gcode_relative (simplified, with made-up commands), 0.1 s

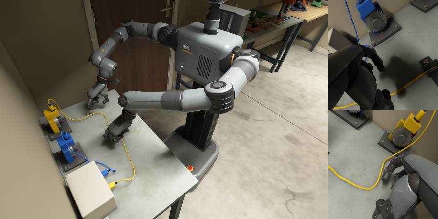R 502 -335 42, -3 7 -100, 97 -24 -4, 23, tips 17 19 108, 26 74 109, 6 44 75, -13 40 67. L 569 -97 38, -4 -6 -100, -99 13 4, 23, tips 17 -19 108, 26 -74 109, 6 -44 75, -13 -41 67. Base. Camera 881 416 769, -57 -45 -69, -65 75 5

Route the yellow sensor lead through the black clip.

T1 G91 G1 X-10.1 Y-3.9 Z14.5 A3.6 B1.1 C-0.5 S27.2
T1 M100 (thumb) 0.0 -3.3 0.1
T1 M100 (index) 0.1 3.2 0.0
T2 G91 G1 X2.4 Y0.3 Z14.6 A-2.9 B2.1 C0.5 S27.2
T2 M100 (thumb) 0.0 2.8 0.0
T2 M100 (index) 0.1 -3.0 0.0
